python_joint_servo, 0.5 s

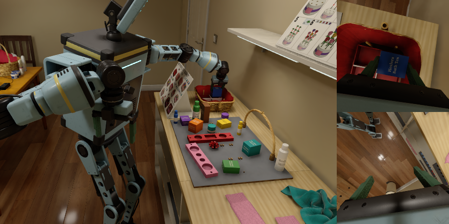R joints 97 81 -62 132 -75 107 -47, 297 -364 1140, 0 0 -100, 99 17 0, 110. L joints 92 72 -111 41 86 -69 -82, 317 822 912, -23 35 -91, 84 54 0, 69. Torso joints 499. Base. Camera 746 -923 1576, -38 81 -44, 90 44 3
right.servo_j([1.695, 1.422, -1.085, 2.300, -1.306, 1.872, -0.823])
right.gripper.move(0.110)
left.servo_j([1.600, 1.261, -1.945, 0.718, 1.500, -1.200, -1.433])
left.gripper.move(0.069)
torso.move(0.499)
base.move(0.000, 0.000, 0.000)

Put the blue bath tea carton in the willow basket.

right.servo_j([1.698, 1.424, -1.083, 2.302, -1.303, 1.874, -0.822])
left.servo_j([1.542, 1.197, -2.040, 0.634, 1.629, -1.111, -1.451])
left.gripper.move(0.066)
